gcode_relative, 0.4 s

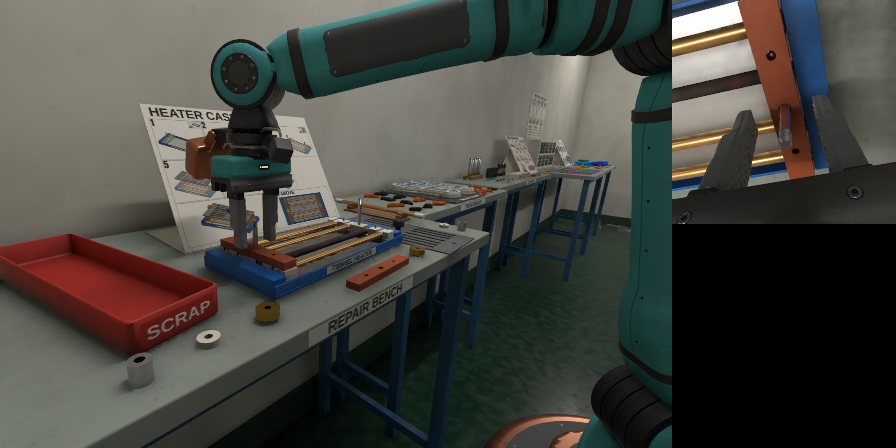R 364 586 66, -1 0 -100, -46 89 0, 44. Camera -136 673 217, 89 -39 -25, -40 -92 3

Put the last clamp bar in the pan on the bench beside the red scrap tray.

G91 G1 X0.4 Y0.7 Z-7.8
